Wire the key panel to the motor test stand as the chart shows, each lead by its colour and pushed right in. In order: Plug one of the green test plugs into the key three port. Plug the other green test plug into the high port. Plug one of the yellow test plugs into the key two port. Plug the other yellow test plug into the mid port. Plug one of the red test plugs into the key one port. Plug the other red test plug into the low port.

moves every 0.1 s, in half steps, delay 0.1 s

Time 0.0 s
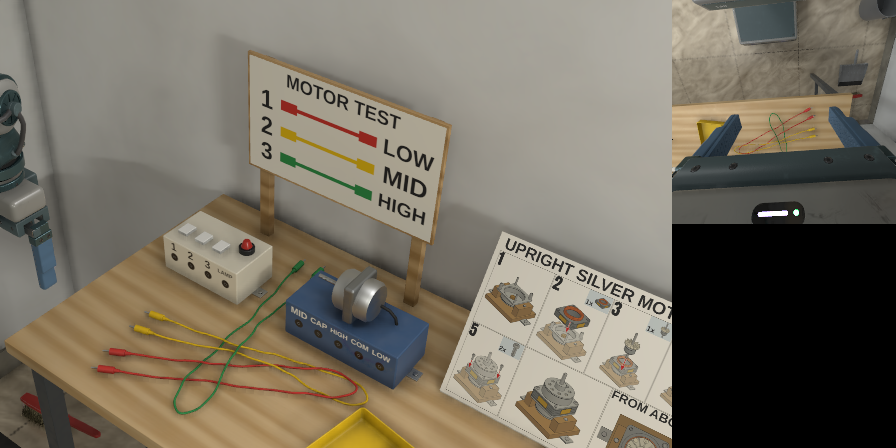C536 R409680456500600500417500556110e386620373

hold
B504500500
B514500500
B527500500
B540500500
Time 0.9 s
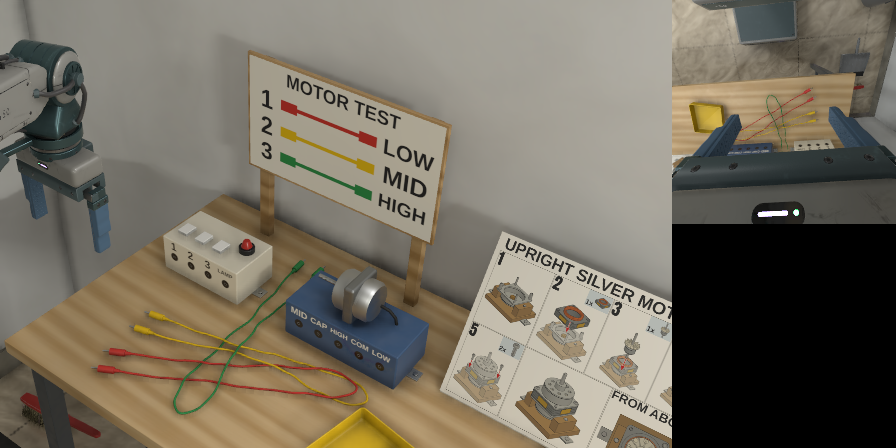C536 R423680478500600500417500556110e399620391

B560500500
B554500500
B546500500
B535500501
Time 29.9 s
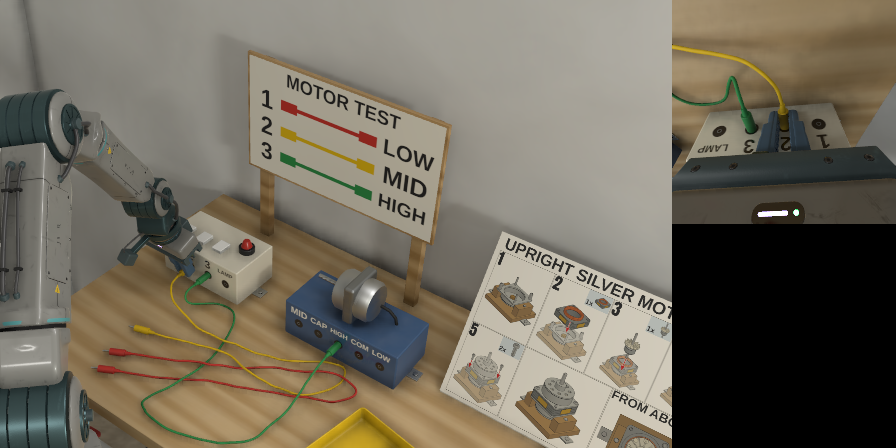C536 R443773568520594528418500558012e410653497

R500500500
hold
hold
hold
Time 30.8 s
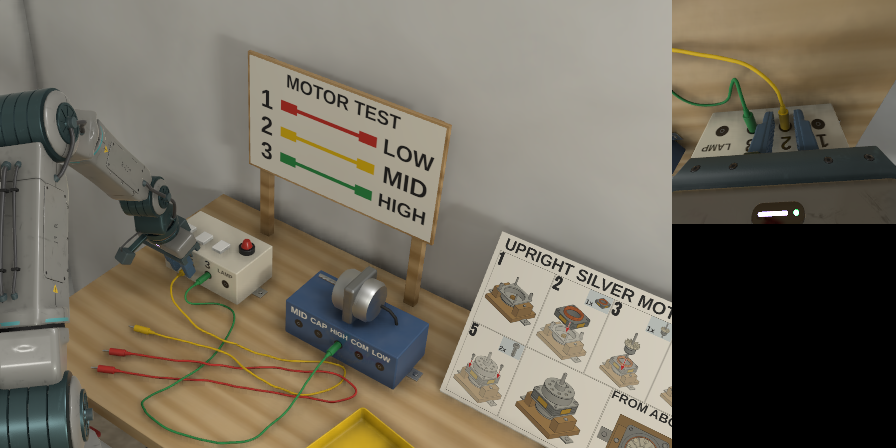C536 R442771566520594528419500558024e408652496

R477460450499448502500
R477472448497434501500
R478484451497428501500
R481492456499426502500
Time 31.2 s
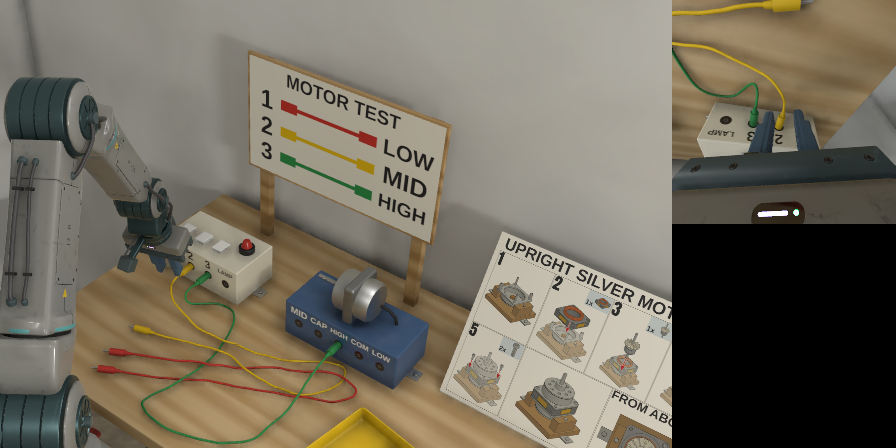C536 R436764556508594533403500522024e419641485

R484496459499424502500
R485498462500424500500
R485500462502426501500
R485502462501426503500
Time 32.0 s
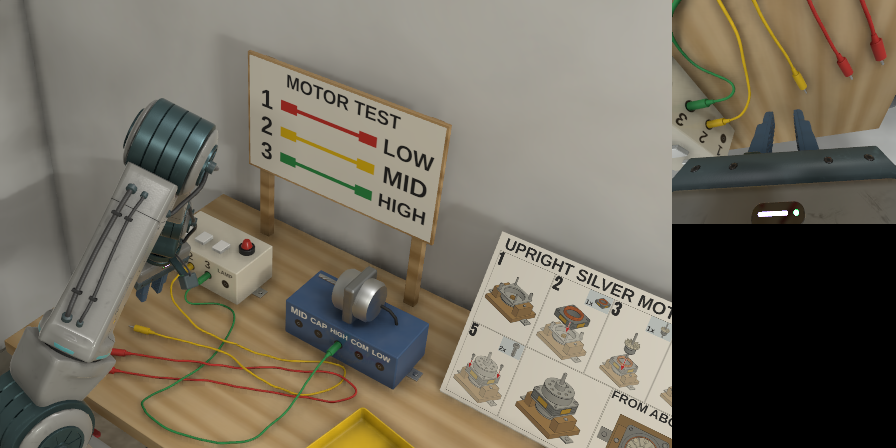C536 R429764539474594522437500422024e458642472

R489526472500446500500
R491530484500464500500
R497530490500482500500
R500520496
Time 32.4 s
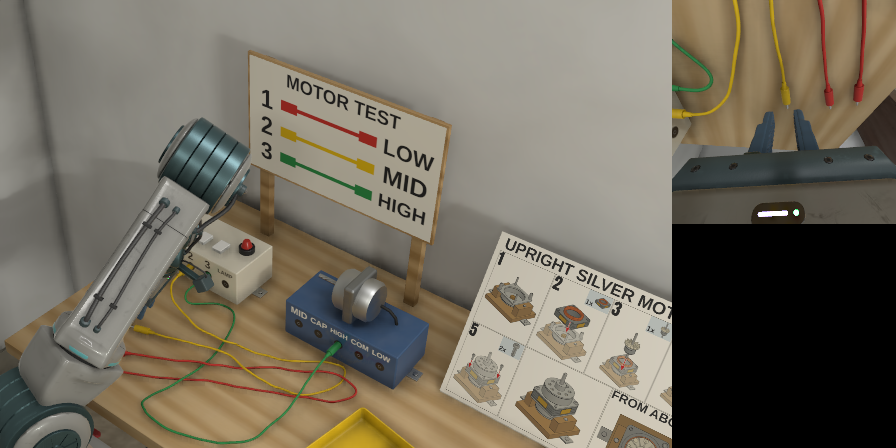C536 R427769534468594512467500406024e468649473

hold
hold
hold
R496522499499498502500
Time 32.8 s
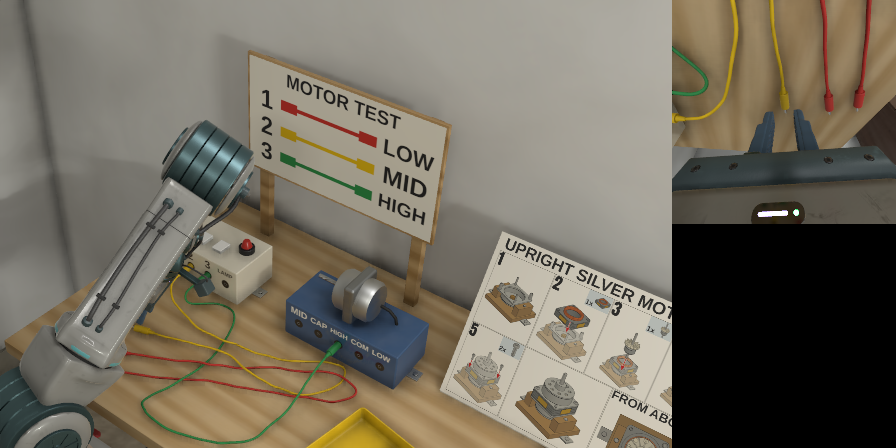C536 R427771534468594511468500405024e469651474

R494542498
R496548499498498499500
R498538499
R498522499
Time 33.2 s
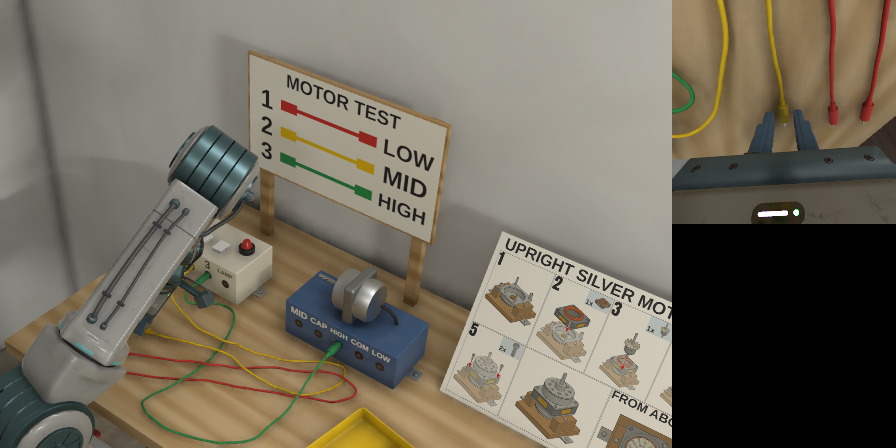C536 R426779533467594510469499405024e470655479

hold
hold
R500500500500500500476
hold
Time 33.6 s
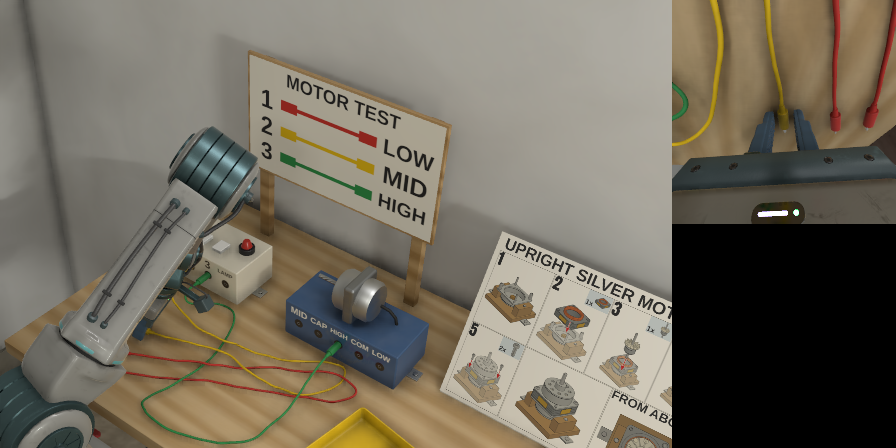C536 R426781533467594510469500405022e470656480

hold
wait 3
R500478500
R505454498500506500500
R529432492502526501500
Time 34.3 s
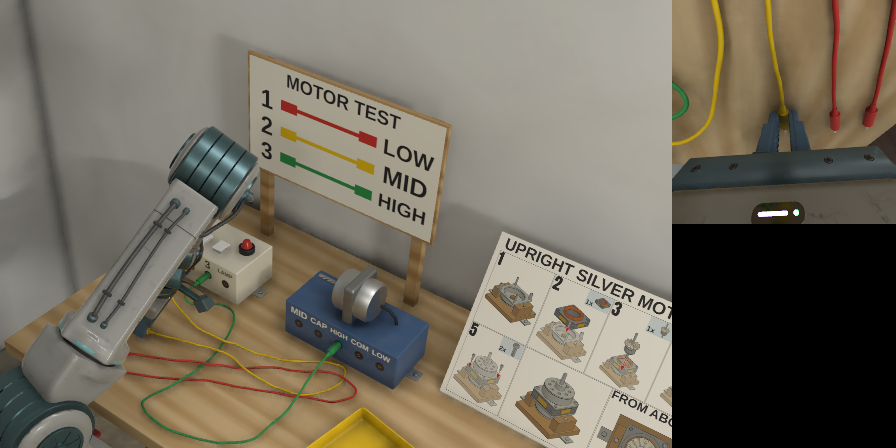C536 R426779533467594510469499405012e470656479

R553426484502548501500
R575440478500566500500
R582464476499574502500
R587482476499576502500
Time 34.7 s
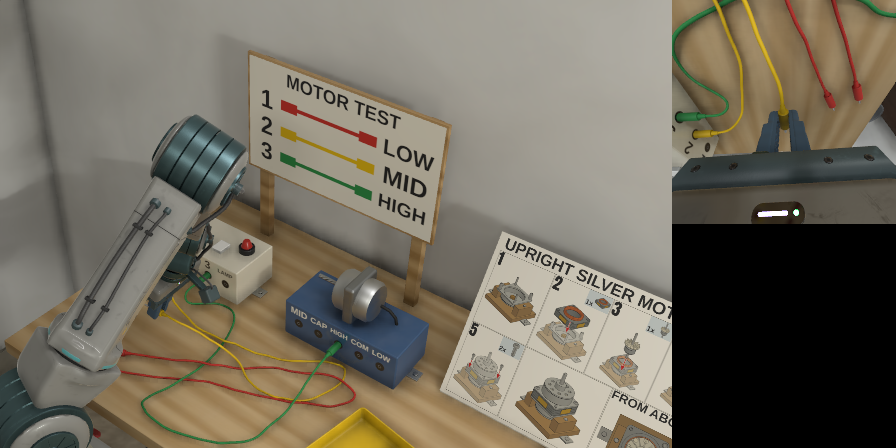C536 R436765530473594521441500419012e467643465

R587490474500576500500
R585496475498578499500
R587500476498578499500
R589502477499576497500
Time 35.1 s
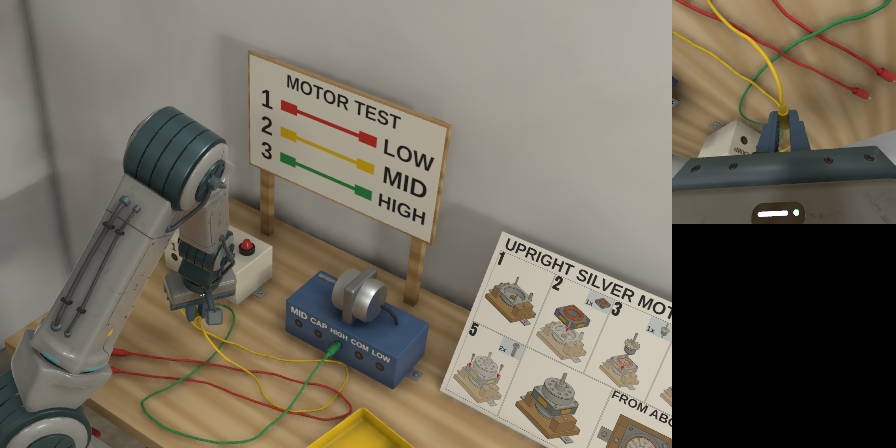C536 R455763525487594532406499465012e461636457

R590506477499576497500
R592512484501578498500
R594518491500576500500
R590528501498564499500
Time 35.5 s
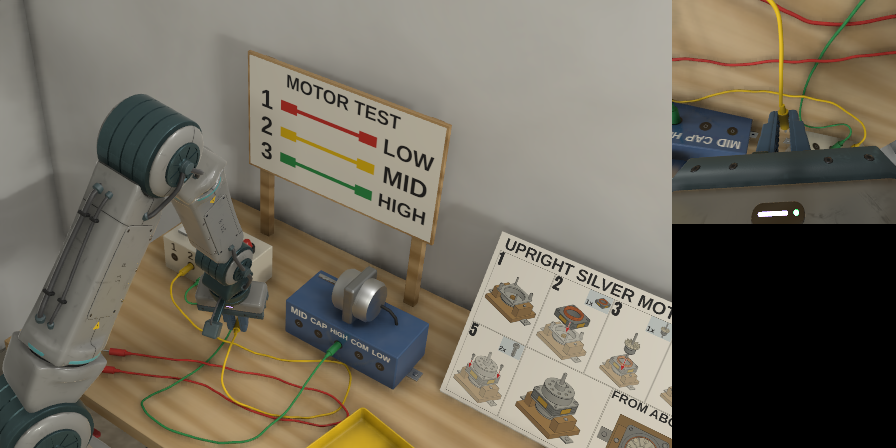C536 R474764521507594534403499522012e454634460

R577534513499550497500
R553534518499528497500
R529528518499512497500
R511516511
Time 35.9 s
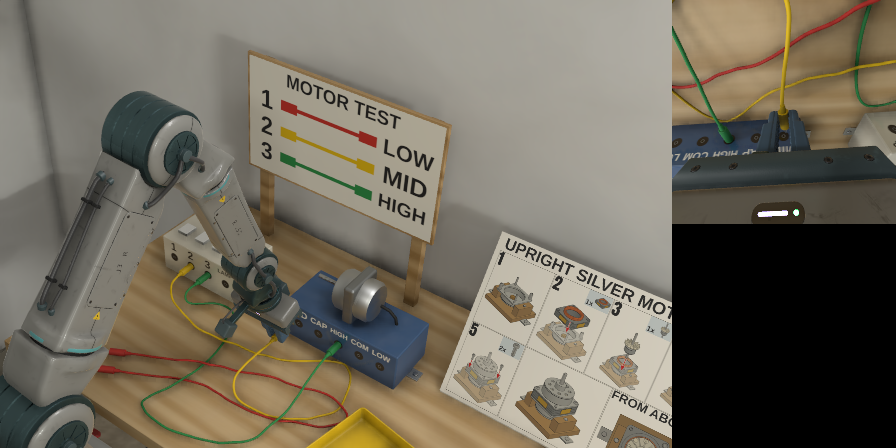C536 R490771523519594528418500557012e453639471

R502506505500500500500
hold
hold
hold
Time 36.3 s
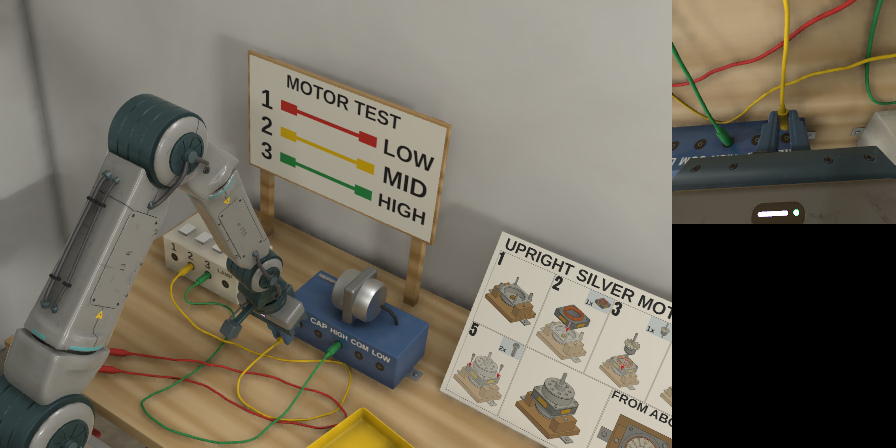C536 R492773524520594528419500558012e454641474

R501500503
R506500507500498500500
R507500509
R507500509
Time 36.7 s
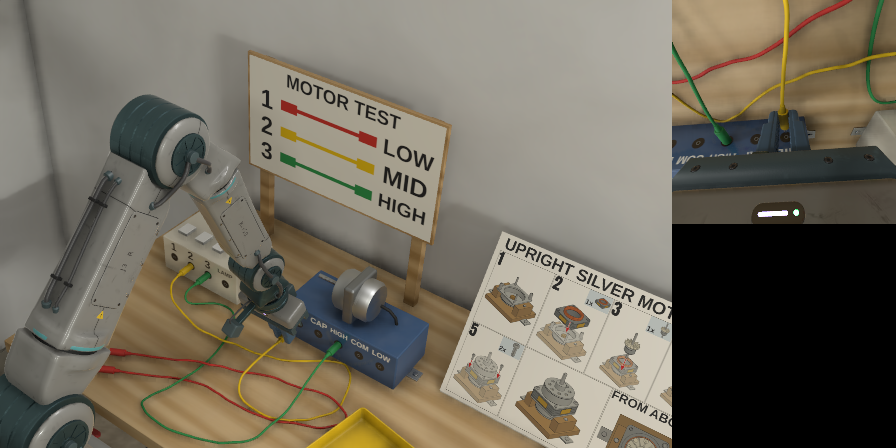C536 R492773525519594528418500557012e455642474

R506498511
R506498511
R505500508
R505500508
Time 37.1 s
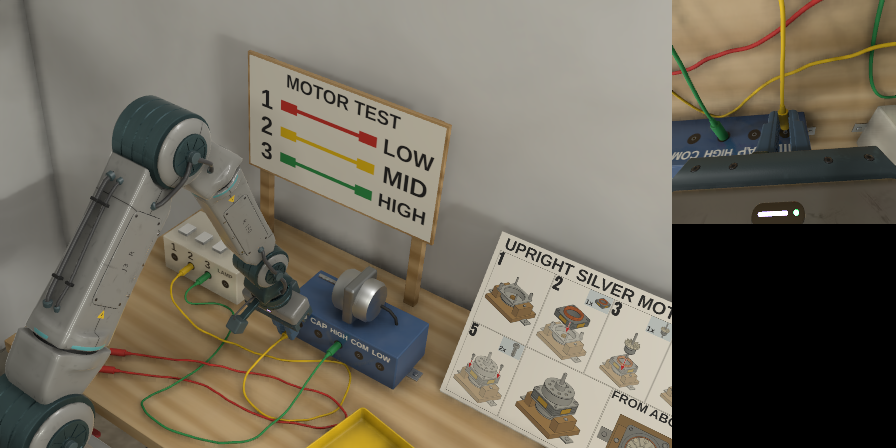C536 R494773527519594528418500557012e455643475

R507500509
R508500512
R508500514
R508500514
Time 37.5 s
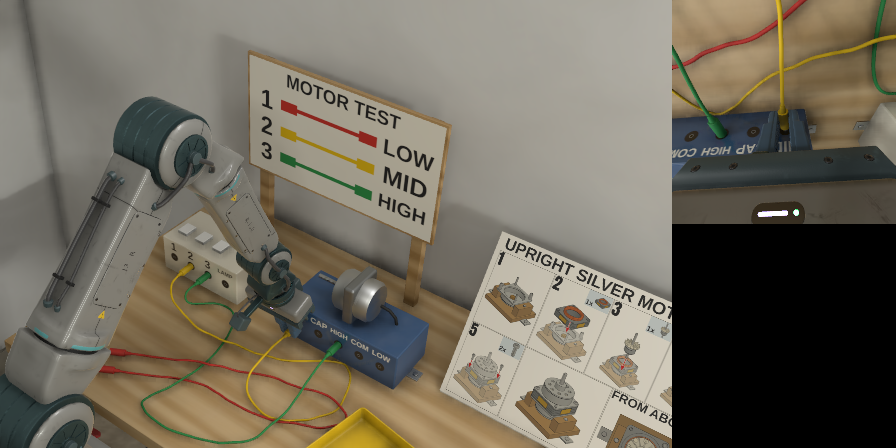C536 R495773529519594528418500557012e455643476

R509500514
R512500518
R514500518
R511500515
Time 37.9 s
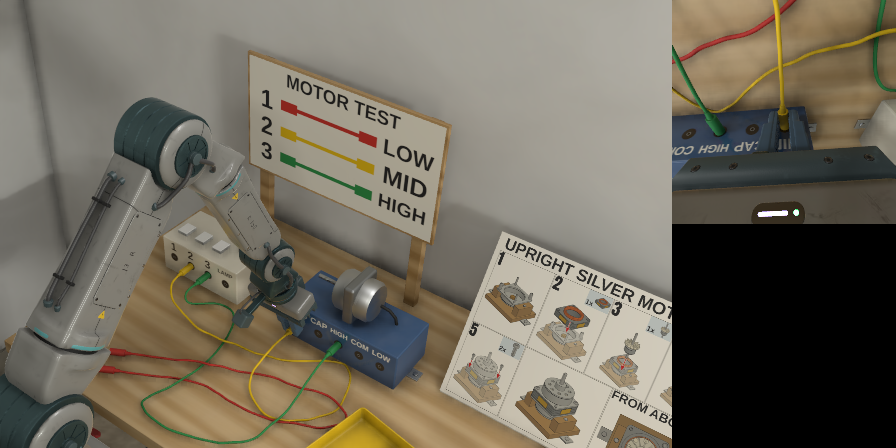C536 R496773530519594527418500557012e455644477

hold
hold
R502500505
R497500497
hold
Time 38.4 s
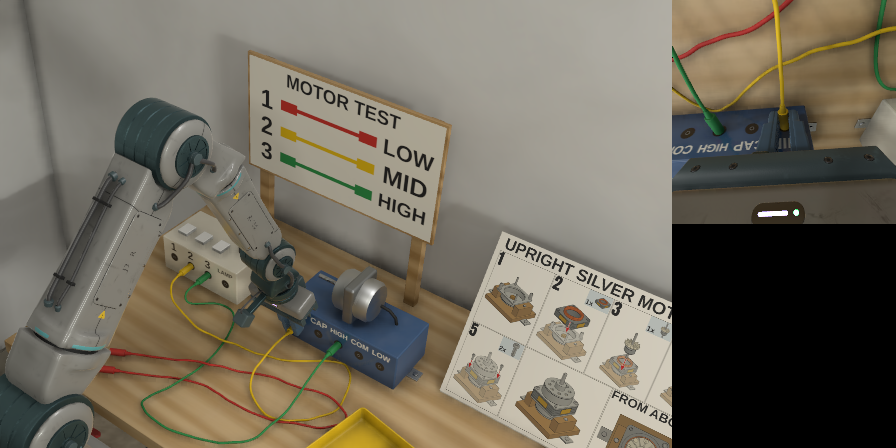C536 R496773530519594527418500557012e455644477

R497500497
R497500497
hold
R497500497500500500512
hold
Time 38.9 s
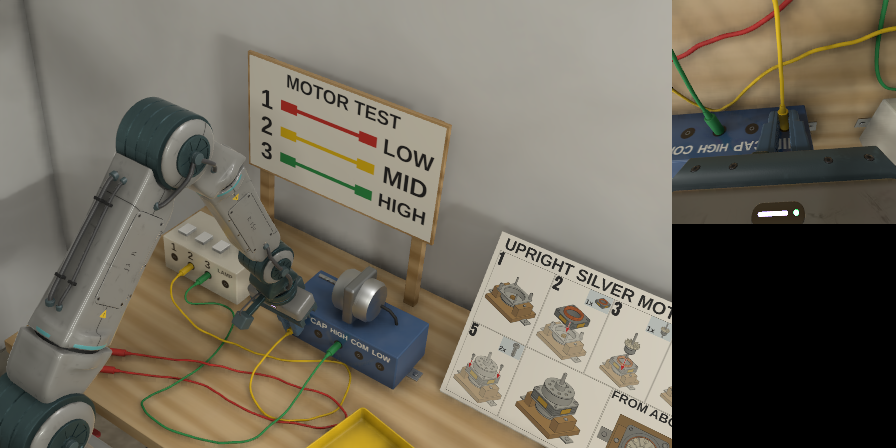C536 R496773530520594528418500557012e455644477

R500500500
hold
hold
hold
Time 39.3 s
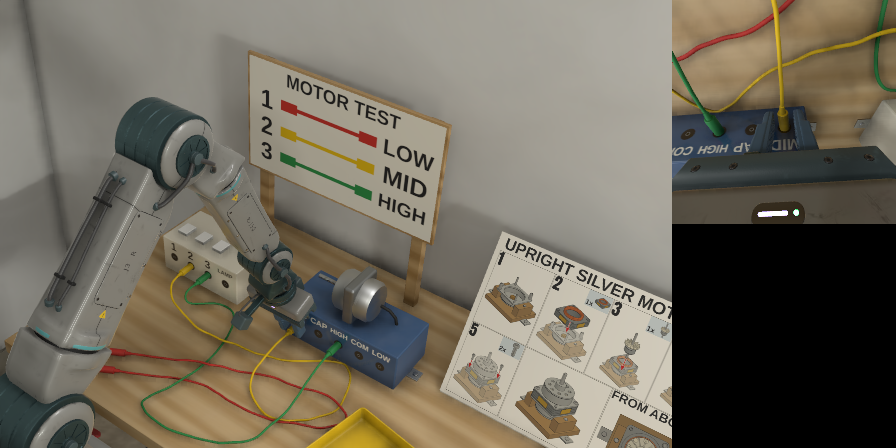C536 R496773530520594528418500557024e455644477

hold
hold
R489480489500498500500
R476462478499492502500
R444456472499468502500
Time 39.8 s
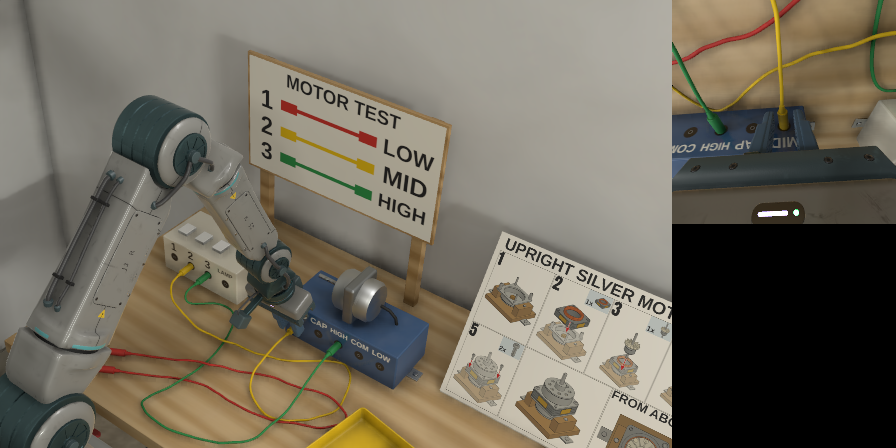C536 R494770528519594528417500556024e454643476

R414464473500442500500
R398474480500426500500
R394484485499420502500
R397492490501418503500
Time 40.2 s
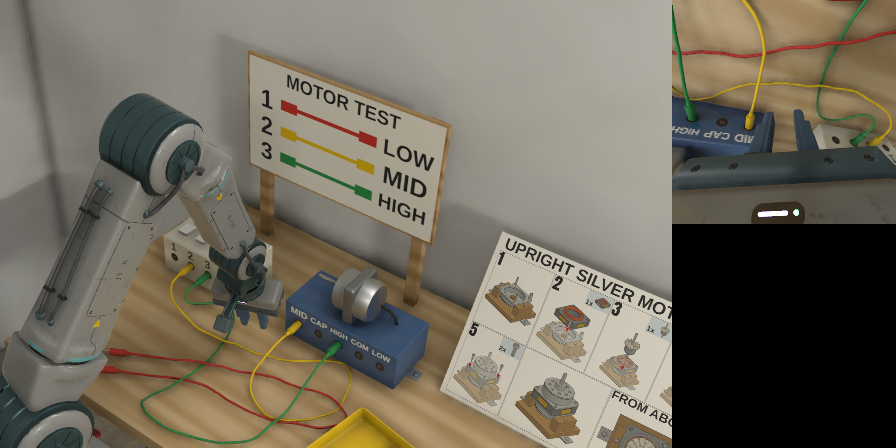C536 R476763523506594534401500516024e455635462

R400494493501418503500
R400498493501420503500
R399500495499420502500e526512495
R399502495499418502500e522514509
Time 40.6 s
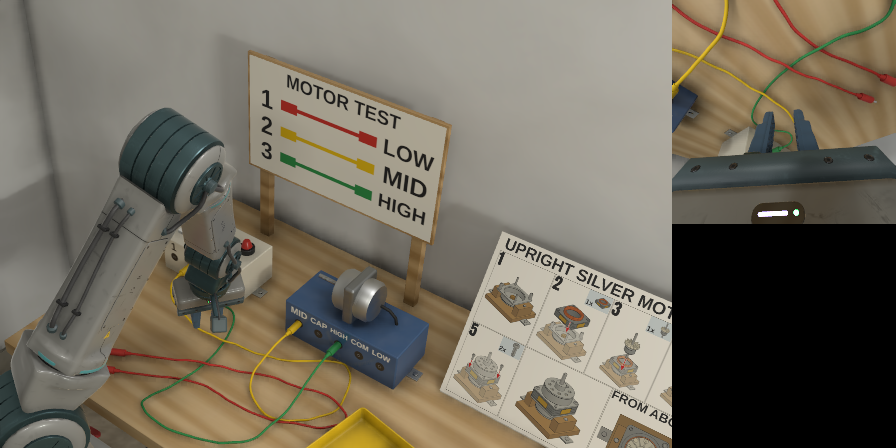C536 R455762521485594531409500458024e462635454

R399504495502418501500
R400508493501420503500
R402510494499422502500
R412518496500428500500
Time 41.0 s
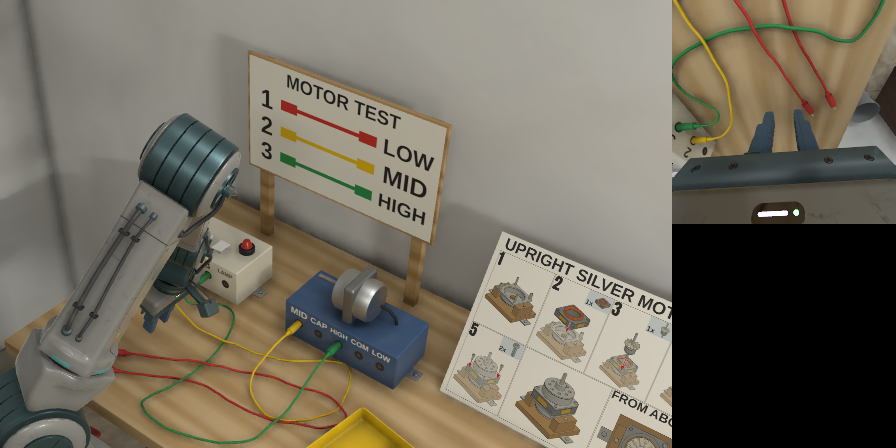C536 R433763519470594517450500414024e466639457

R425526494500438500500
R450530496500458500500
R475530499500480500500
R490520498500492500500
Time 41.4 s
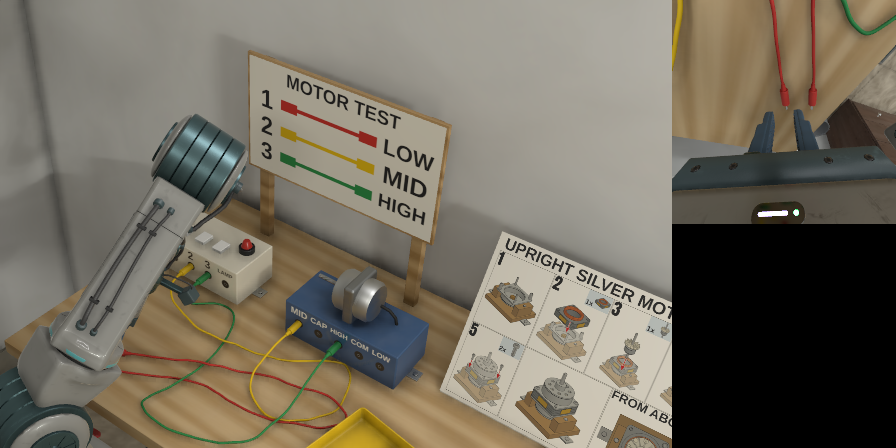C536 R420769519466594504487500401024e467645468

hold
hold
hold
R498522499
R494544498
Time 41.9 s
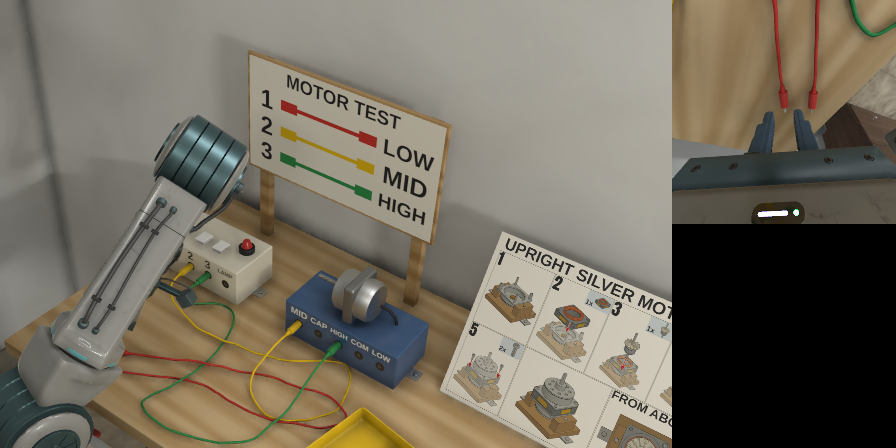C536 R419771519466594504489500401024e467647471

R494550498
R498542499
R503524499
R500508500
